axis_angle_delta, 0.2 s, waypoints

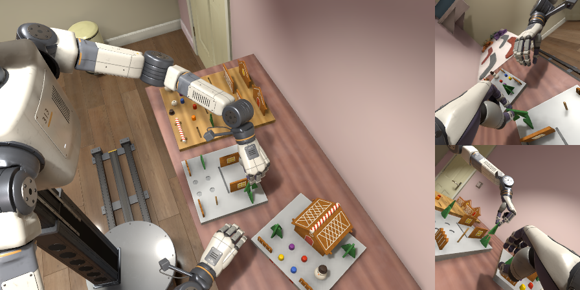R 490 -228 111, 46 49 -74, 52 53 67, 30, tips 15 24 124, 21 69 126, 4 69 125, -12 70 122, -27 72 109. L 587 -73 146, 2 -6 -100, -22 97 -6, 0, tips 15 -38 124, 16 -54 126, 6 -44 67, -10 -41 59, -22 -41 54. Base. Camera 463 -589 1070, 4 59 -81, 98 -16 -7

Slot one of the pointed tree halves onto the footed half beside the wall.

right position: 0.0 0.0 0.0; gripper: 3.0; thumb: 0.0 -0.1 0.0; index: 0.0 -0.1 0.0; ring: 0.0 0.1 0.0; little: 0.0 0.0 0.0
left position: 0.0 0.0 -0.3; rotation: 0.00 0.00 -1.00 0.5; thumb: 0.1 -0.7 -0.2; index: 0.1 0.8 -0.3; middle: 0.0 0.0 0.0; ring: 0.0 0.0 0.0; little: 0.0 0.0 0.0
base: 0.0 0.0 0.0
